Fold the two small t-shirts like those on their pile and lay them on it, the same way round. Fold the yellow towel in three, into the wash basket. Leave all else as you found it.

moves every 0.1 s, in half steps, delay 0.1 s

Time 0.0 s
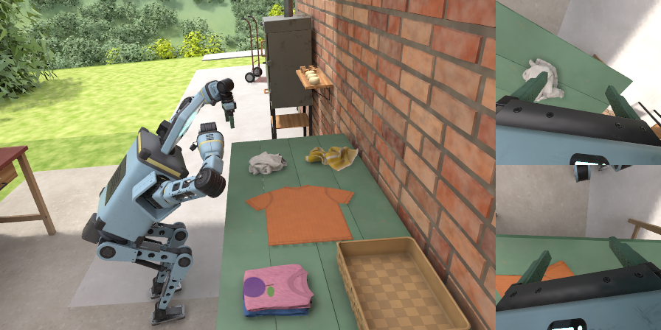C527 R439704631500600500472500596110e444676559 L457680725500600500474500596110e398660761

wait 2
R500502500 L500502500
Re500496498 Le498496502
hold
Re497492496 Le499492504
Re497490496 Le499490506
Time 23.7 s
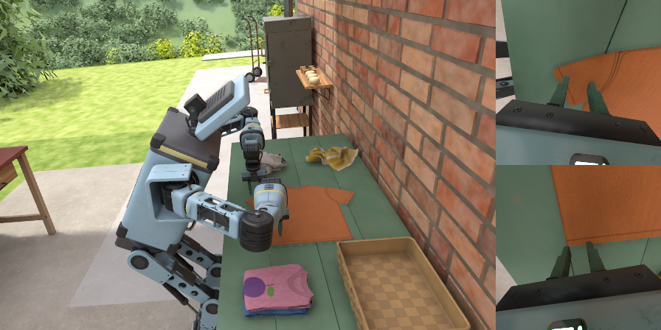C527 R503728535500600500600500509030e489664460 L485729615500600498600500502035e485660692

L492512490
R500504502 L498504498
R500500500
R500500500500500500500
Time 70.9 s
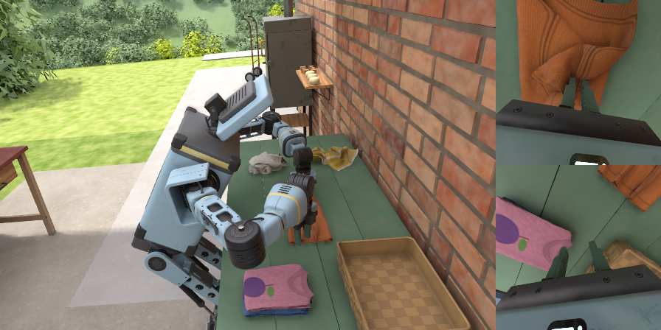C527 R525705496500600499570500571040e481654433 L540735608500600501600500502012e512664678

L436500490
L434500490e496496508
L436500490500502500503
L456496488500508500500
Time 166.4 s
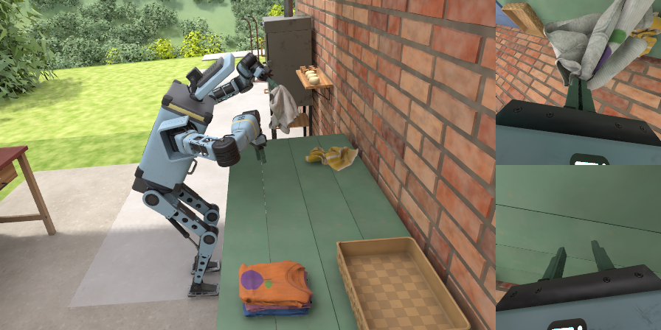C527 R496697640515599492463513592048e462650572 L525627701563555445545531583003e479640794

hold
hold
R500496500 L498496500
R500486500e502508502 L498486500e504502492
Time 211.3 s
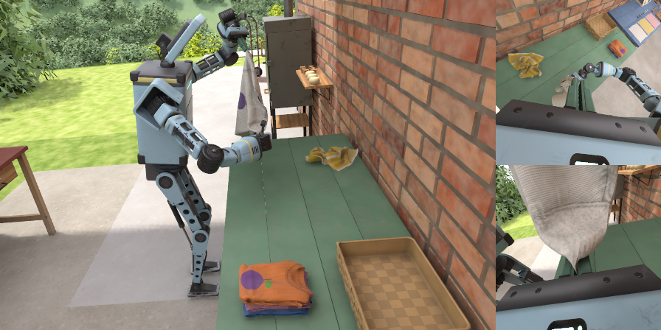C527 R492683691487523596599502513003e443662586 L489580710539569439422489438003e460597797

R519454456484518500500 L509514526504492494500
R517454458484518500500e495436458 L511514526504492492500
R517456460482518500500e495434462 L511516526502494492500
R517454462482518500500 L509516526502494494500
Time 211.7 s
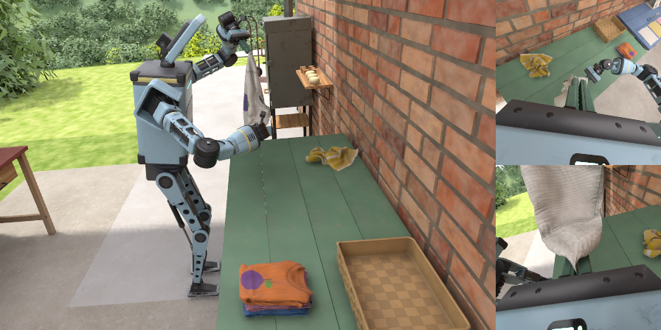C527 R496674682498534594600502501003e442650576 L491583715545568443425493434003e458599802

R513456464482518500500 L509516526502492494500
R511456466482516496500 L509516524502490494500
R509456468482514494500 L509516524502490496500
R507458470480510490500 L509516524502490496500
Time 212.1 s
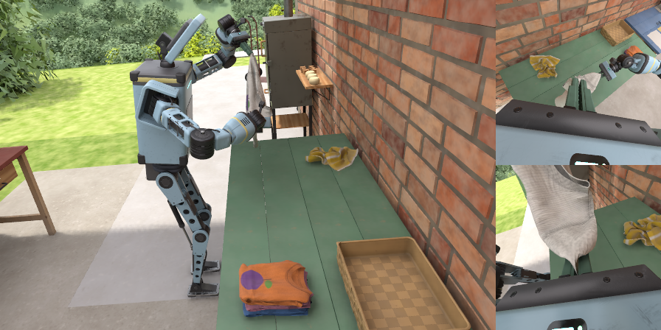C527 R499664674511546588599501487003e440637569 L494586721552567446429498430003e456602807

R507458470480508486500 L509516524500488496500
R507458470480506486500 L509518524498486498500
R507458470480506486500 L509518524498486498500
R507458472482506484500 L509518524498488498500
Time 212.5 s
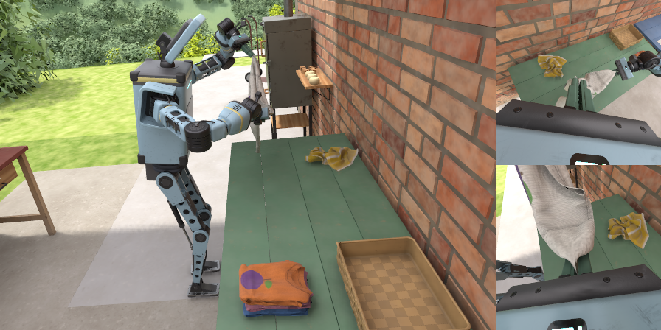C527 R501654667523558578597488480003e438629566 L496590727559565452436500423003e453605811

R507458472482506484500 L507518524500488498500
R507458474480506484500 L507516524500488498500
R505458474480508484500 L508518522498486498500
R505460474480508486500 L510518522498486498500
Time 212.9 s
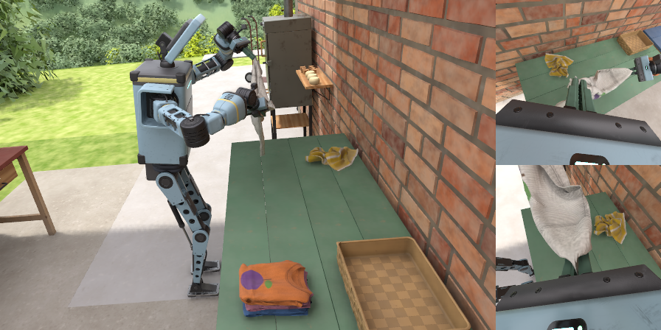C527 R502645661534565568594473479003e437623564 L498594732564564457444501417003e451607814

R505460474480506486500 L508518522498488498500
R505460476480506484500 L507518524500488496500
R505462476480506484500 L507520524500486496500
R504460478480506484500 L508520522498486498500
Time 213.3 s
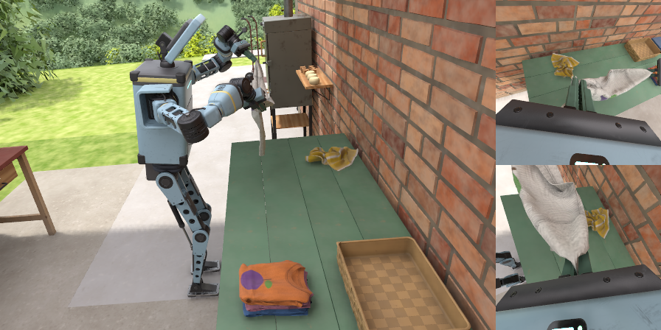C527 R503638656544569558590461479003e436618563 L499598736568562462451500413003e448610818

R504460478480506486500 L508520522498488498500
R504462480482506486500e500474502 L508520522500488498500
R502462480482508484500 L508520522498486498500
R502462482480508484500 L508520520498486498500
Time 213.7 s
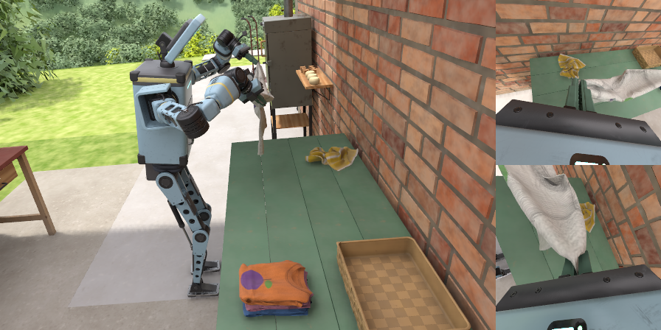C527 R504628651556571544583447482003e436613564 L501603742573561469461501408003e445613821

R502464482480506486500 L508522520500488498500
R502464484480506484500 L508520522500488498500
R500464486480506484500 L506520522498486498500
R500464488480506486500 L506520520498486498500
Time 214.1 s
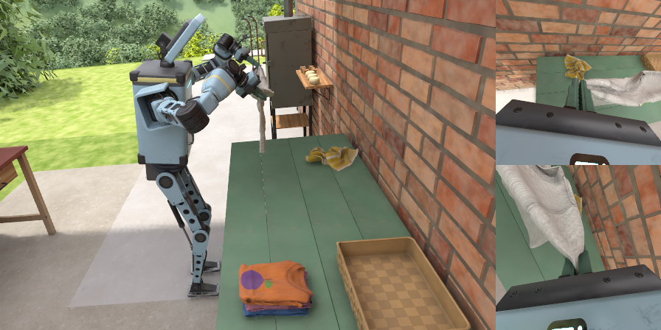C527 R505620647566568530574434486003e437609565 L503607746577559476469501405003e443615823

R500464488482506486500 L504520518498488496500
R500472490484506488500 L504518516500490498500
R500480494488504490500 L504512512500492498500
L502506506
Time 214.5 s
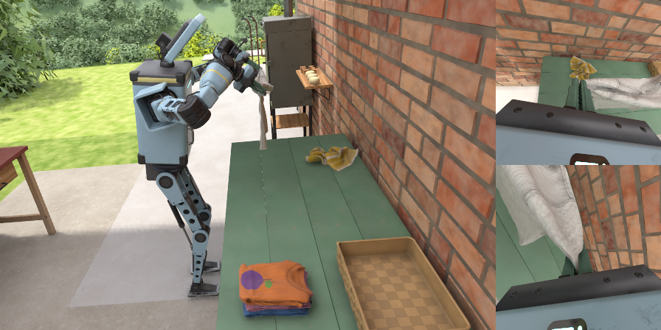C527 R505614644574565520567426492003e439605566 L504611750580557481478500403003e441617825

hold
R500500498 L500500500
hold
hold
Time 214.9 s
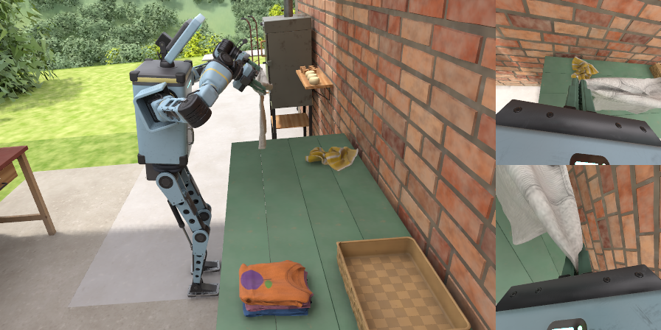C527 R505612644576563517565424494003e439604567 L504612751581557483480500402003e440618825

hold
hold
hold
hold
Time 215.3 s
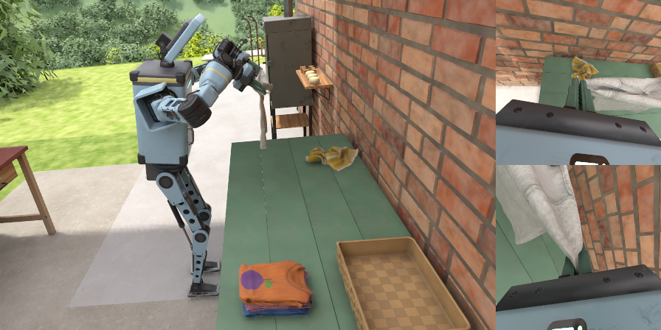C527 R505612644576563517565424494003e439604567 L504612751581557483480500402003e440618825

E500492
E500478
E500469
E500474
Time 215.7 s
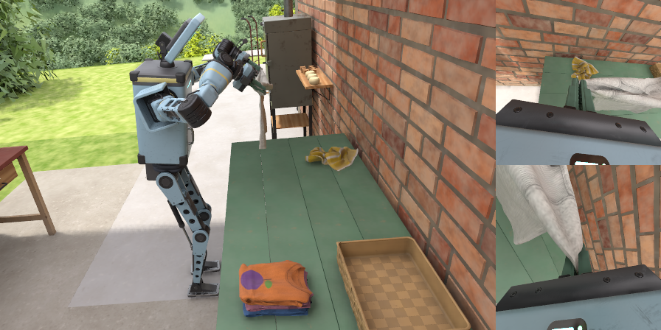C527 R505612644576563517565424494003e439604567 L504612751581557483480500402003e440618825

hold
hold
hold
hold
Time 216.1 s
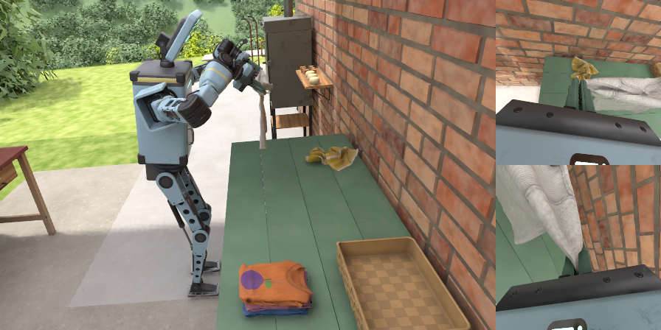C527 R505612644576563517565424494003e439604567 L504612751581557483480500402003e440618825

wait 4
R504512500500500502500e510512500 L504512500500500502500e506506502
R506530500e524538503 L506530500500500504500e516522502
R508546500500500504500e538564503 L508546500500500504500e528544501
R504548500e540572503 L504546500500500502500e530554501
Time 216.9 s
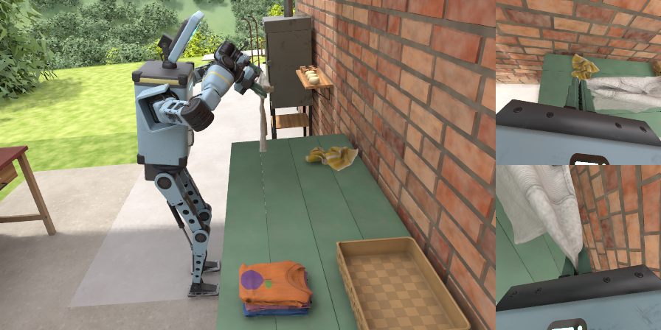C527 R506617644575564516566425494003e441608567 L505617751579559483480499402003e441620825

R500552502500500500500e536576501 L500552500e528558503
R498550502e532574503 L498550500e524558503
R498538500e528562503 L498538500e522548500
R498532500e524554503 L498532500e522542498
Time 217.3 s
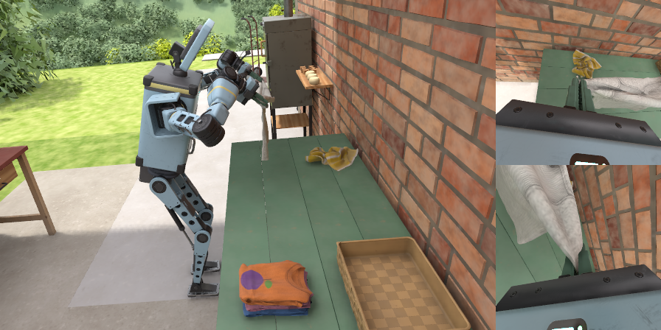C527 R506629644574565516567426494003e449625567 L505629751579559483480499402003e447633826

R498534500e524554505 L498536500e520544498
R498536500e522554504 L498536500500500498500e518544498
R498534500500500498500e522552504 L498534500e518544498
R498538500e522556506 L498538500e518546498
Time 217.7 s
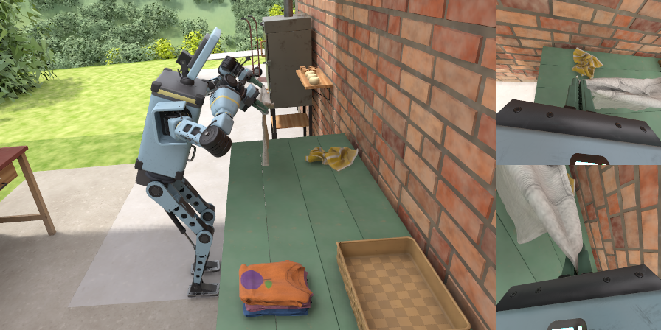C527 R506636644574565517566425494003e454637568 L505637751579559483480499402003e451642826

R498538500e522556506 L498538500e516544496
R498538500500500498500e520556508 L498538500500500498500e514544498
R498538500e520556508 L498538500e512544498
R498536500e520554508 L498536500e512542496
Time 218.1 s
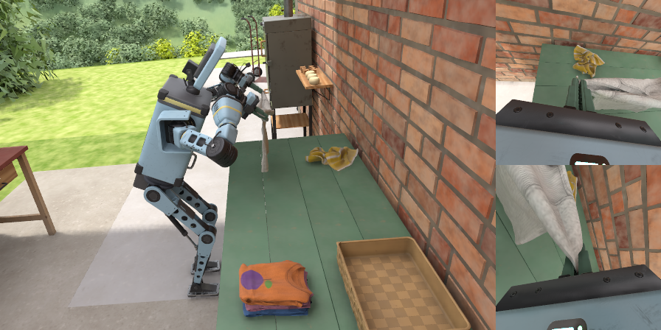C527 R506645644575564516565425494003e458649569 L505645751580558483480499402003e455652826

R498526500500500498500e520546510 L498526500500498498500e514534496
R498514502e516530510 L498514500e510520498
R498504500e510516506 L498504500
Re502504502
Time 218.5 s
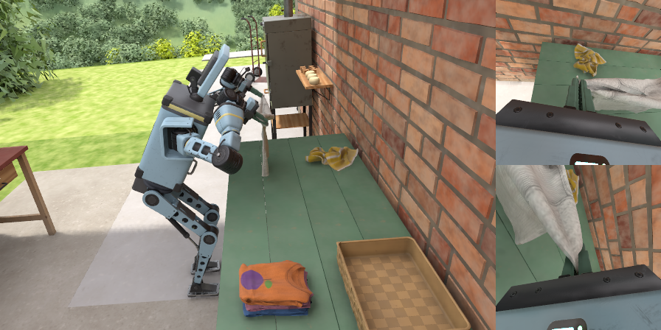C527 R505649644576563517565424494003e462659571 L504650751580557484481500402003e457660825

L500502500
hold
hold
hold
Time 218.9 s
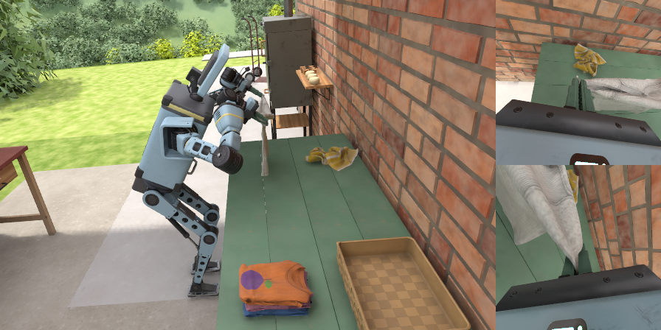C527 R505649644576563517565424493003e463659572 L504650751580557484481500402003e457659825

hold
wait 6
B501499497
B504495487
B509489472
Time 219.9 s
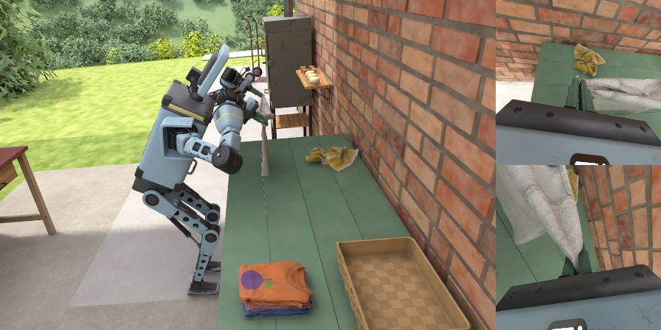C527 R505649643576563516565424493003e463659571 L505650750580557483480500402003e458659825

B514484458
B518479446
B520476437
B521473430
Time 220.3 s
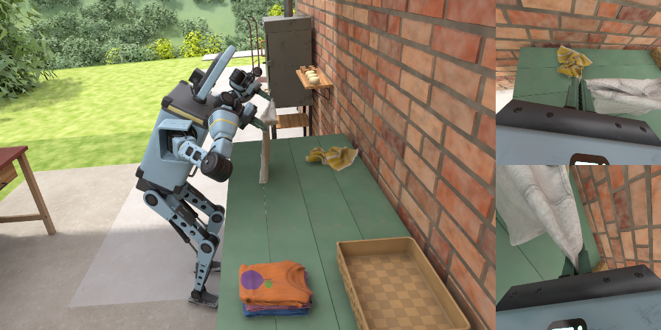C527 R503650620577563505563424484003e453659557 L517650726577557472467500406003e478659810

B522472427
B523471426
B522473430
B520475436
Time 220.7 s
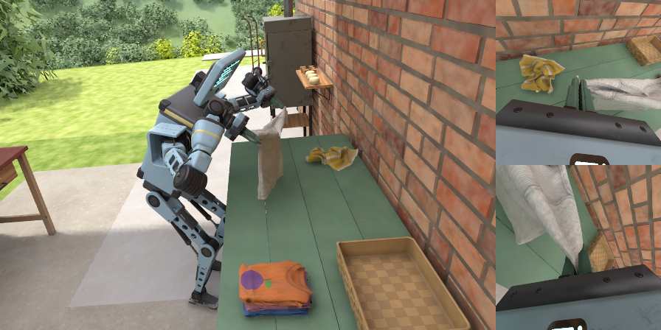C527 R493650584577563488558424471003e431659534 L530650685569557456447500415003e509659775

B517479445
B513484457
B509489470
B505494485
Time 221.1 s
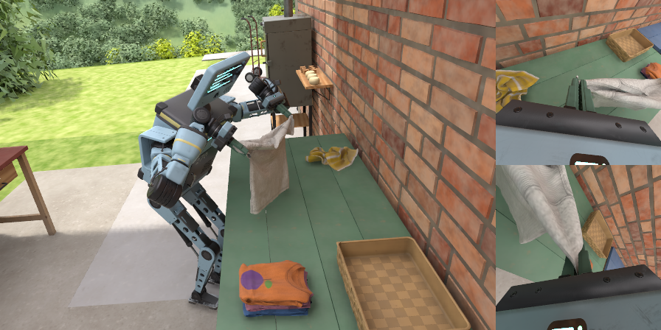C527 R481650561574563477553424462003e410659520 L533650654562557447435500424003e528659744

hold
hold
hold
hold
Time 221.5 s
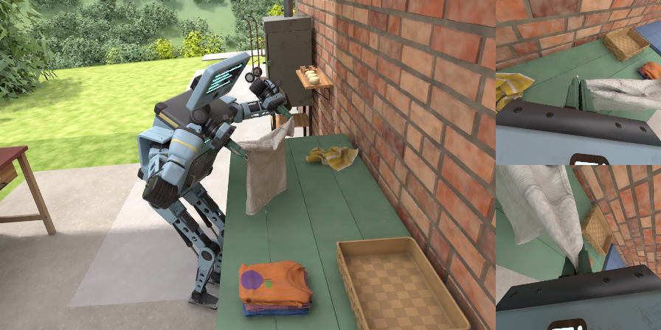C527 R480650559574563476552424462003e407659518 L533650652561557445434500425003e531659739

L501500497500502500500
hold
hold
hold
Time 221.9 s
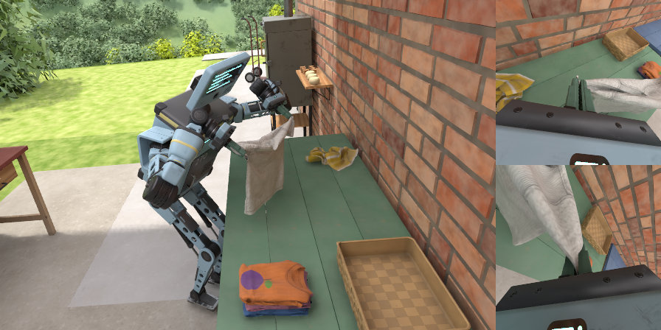C527 R480650559574563476552424462003e407659518 L533650652561557445433500426003e530660740

hold
hold
hold
hold
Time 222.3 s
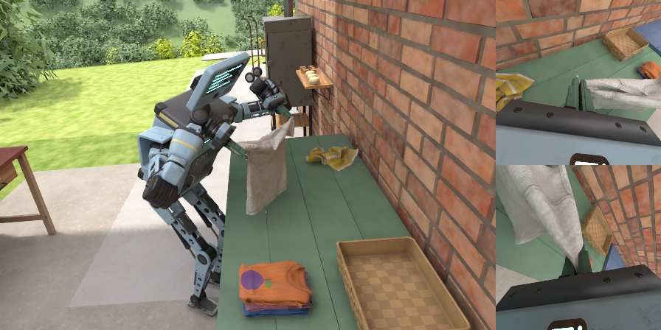C527 R480650559574563476552424462003e407659518 L534650652561557445433500426003e531660740

hold
hold
hold
hold
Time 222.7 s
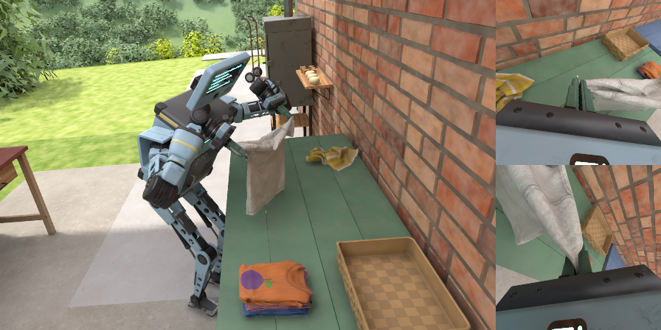C527 R480650559574563476552424462003e407659518 L534650652561557445433500426003e531660740

hold
hold
hold
hold
hold
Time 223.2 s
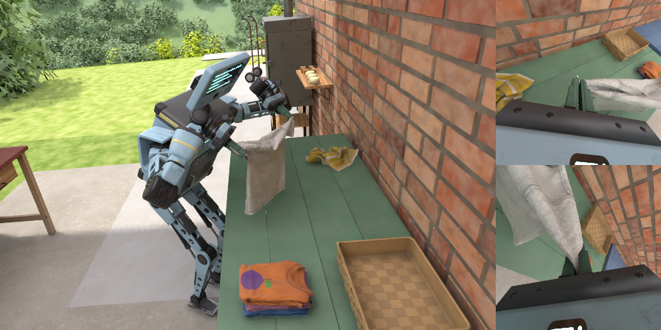C527 R480650559574563476552424462003e407659518 L534650652561557445433500426003e531660740

hold
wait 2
R514500488e494492501 L519500485
R529500474500502500500e487490498 L541500468498500501500
R547500460500504500500e496498497 L566500450497498504500
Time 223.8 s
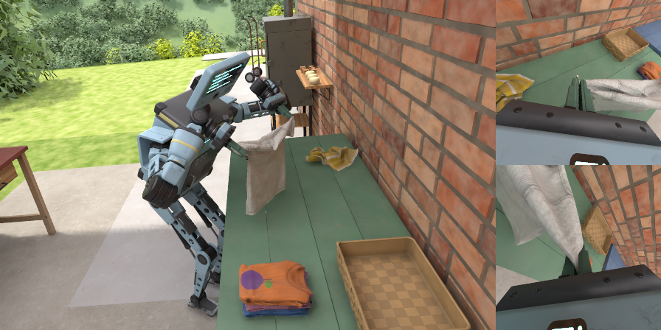C527 R481650558574563476553424462003e406659518 L535650651561557445433500426003e531660739

R558500452499504498500e510508501 L580500439496498505500
R561500450499506498500e517510502 L585500434495498503500
R560500451 L584498437
R555500455499504498500 L580500442497498502500
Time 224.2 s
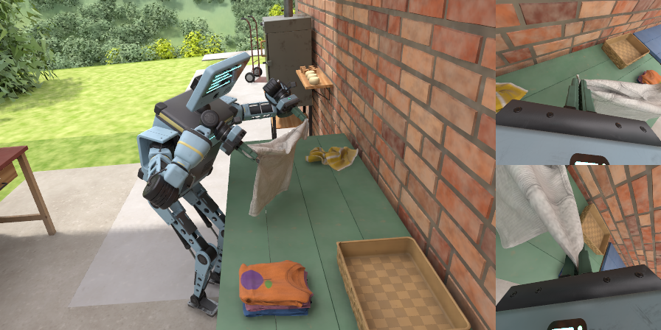C527 R491650550573563474551424461003e408659518 L549650640560558444434496425003e533662730

R552500457499506498500 L576498444495498503500
R548500459499506498500 L571498447495498503500
R545498461 L570498449495498503500
R544498464499504498500 L565498452495500503500
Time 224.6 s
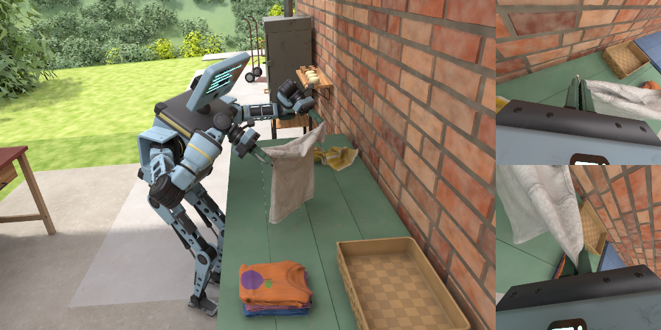C527 R504650539572563470549423459003e413660520 L568650626559558444435492424003e535663720

R541500466499506498500 L561496454494500501500
R538500470500506500500 L559498458494498501500
R535500469 L556498462495498503500
R535500472499504498500 L553496464495498503500
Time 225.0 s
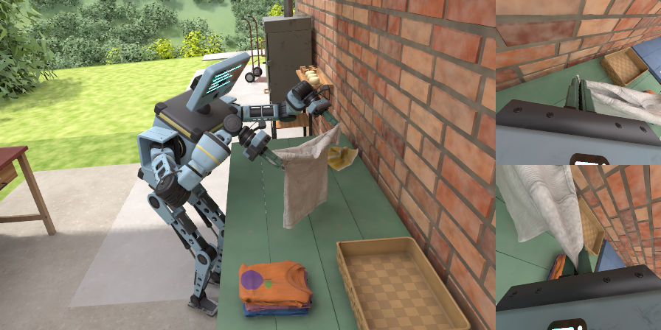C527 R513650532571562468548423457003e418660521 L581650616558557442436488424003e536662710

R531500474499506498500 L549498465495498503500
R528498475499506498500 L546498467495498503500
R526498476499504498500 L543498471495498503500
R525498479499504498500 L540498473495498503500
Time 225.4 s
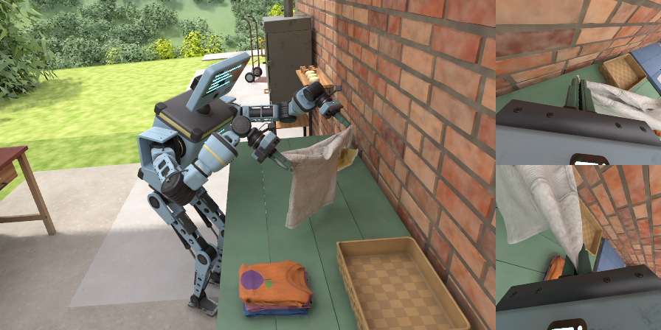C527 R520650526570562465546423456003e422660523 L592650609557557441438483424003e535660701

R522500483499504498500 L536500475495498503500
R520500482499506498500 L533498477495498503500
R518500483500506500500 L532498480495498503500
R516500487500504500500 L529498482495498503500
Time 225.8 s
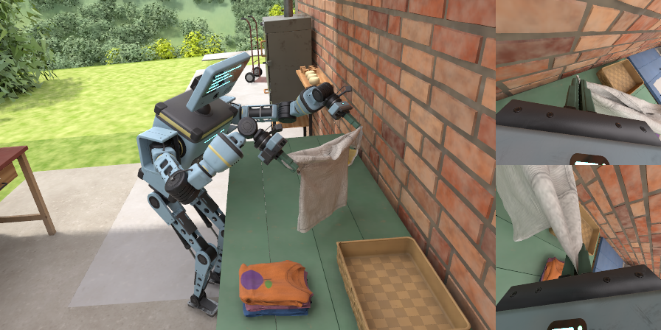C527 R526650522570561462544422455003e426659524 L601650603557556440439479424003e534657693

R514500488499504498500 L525500484497498502500
R512500489499506498500 L522498486497498502500
R511500491 L518500488495498503500
R508498493500504500500 L516500491495498503500
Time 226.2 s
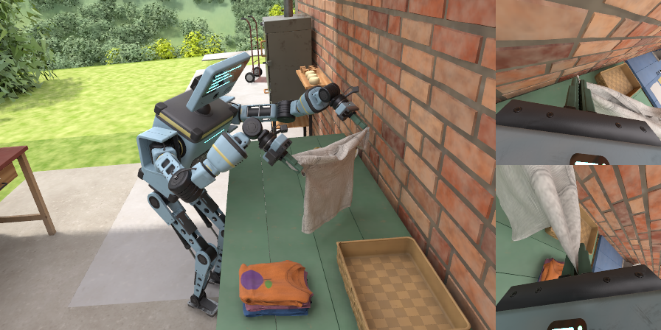C527 R529650519568561460542422453003e429658525 L606650599556556439441476423003e532653687

R506498494499506498500 L513500495495498503500
R506500494499506498500 L510498494495498503500
R505500497500504500500 L509500495497498504500
R502500499500504500500 L505502497497498504500
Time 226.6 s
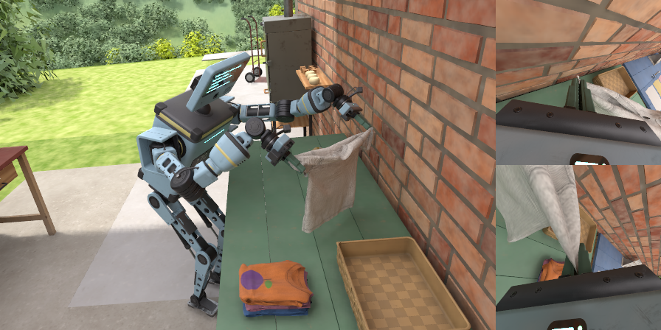C527 R531650518567560457540422452003e430658526 L609650598555555437442471424003e531652683

R498506501 L500506500
R495524503 L496524505499498503500
R490544506 L494542510
R485558511 L491558517502500503500
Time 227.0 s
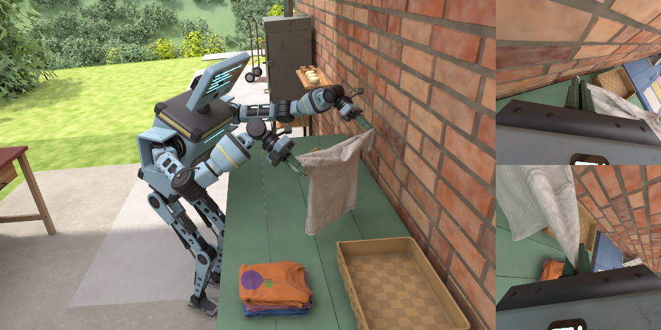C527 R530652518566560456539422451003e430659526 L610652598555555437444469423003e531653683

R482564512 L487564518504500503500
R481558515501500502500 L486560519505502502500
R479550516504500503500 L484550520505504502500
R477544520505500504500 L480544522505506502500
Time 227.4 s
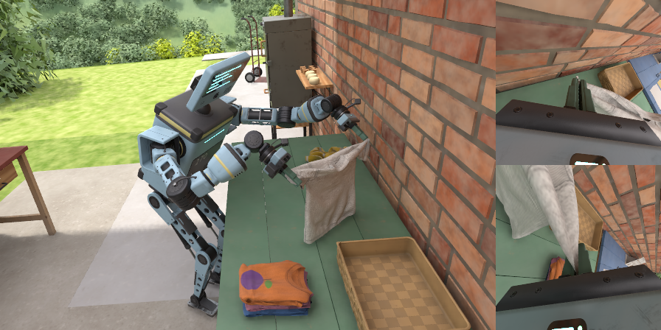C527 R527665520566561456539422451003e425666524 L607665601554558438444470423003e533663691

R473542522506500506500 L478542526505506502500
R473538526506500506500 L474538528505506502500
R472536527506500506500 L473536529505506502500
R468534529506500506500 L469536531507506501500
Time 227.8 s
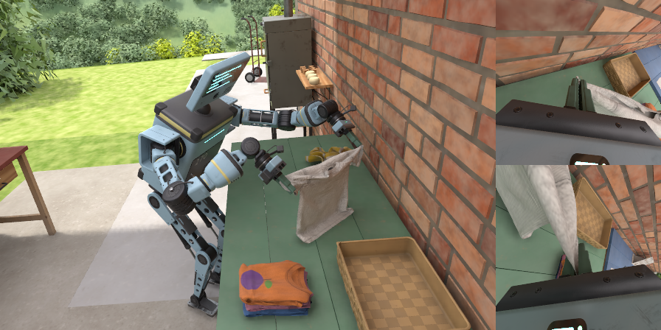C527 R521674525564564458542425449003e421670523 L602674607551560439441472424003e534670699

R467536532506500506500 L468534534507506501500
R467534535506498506500 L467534535505506502500
R465534536506498506500 L467532535506506503500
R465532536506500506500 L465532536506506503500
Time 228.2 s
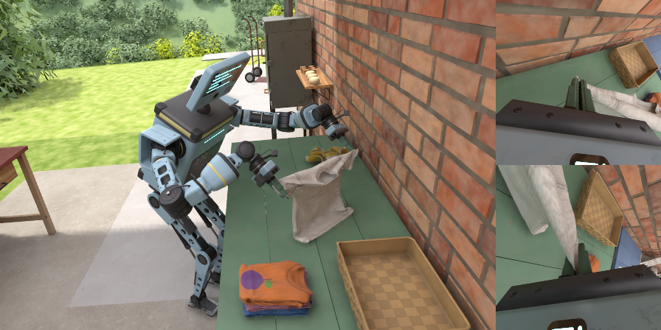C527 R514681532561569461545429446003e417673522 L595681614548563439438475426003e534676709

R463532537506500506500 L465532536507504501500
R463532537506500506500 L465534536507506501500
R463532537506500506500 L465534536505506502500
R465534536507500505500 L465534536505506502500
